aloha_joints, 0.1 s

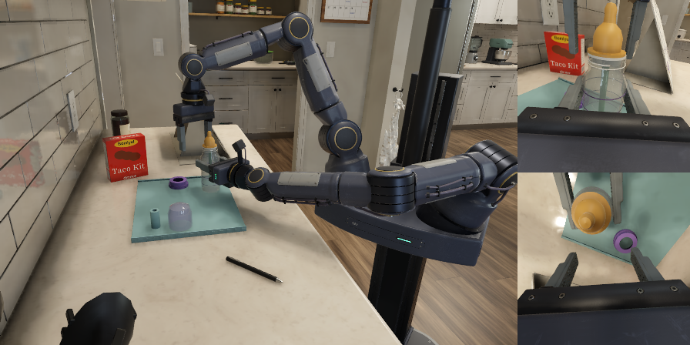R joints 47 11 9 84 -18 73 -113, 349 -532 139, 0 1 -100, 98 -21 0, 78. L joints -26 99 58 58 43 19 53, 351 -481 97, -18 -98 0, -98 18 0, 54. Torso joints 521. Base. Camera 1103 220 480, -76 -53 -38, -58 82 3
[-0.458, 1.724, 1.019, 1.008, 0.744, 0.335, 0.933, 0.49, 0.817, 0.190, 0.150, 1.465, -0.310, 1.283, -1.976, 0.71, 0.521, 0.000, 0.000, 0.000]

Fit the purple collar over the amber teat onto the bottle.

[-0.457, 1.724, 1.019, 1.009, 0.744, 0.336, 0.933, 0.40, 0.811, 0.321, 0.140, 1.349, -0.330, 1.256, -1.977, 0.71, 0.521, 0.000, 0.000, 0.000]
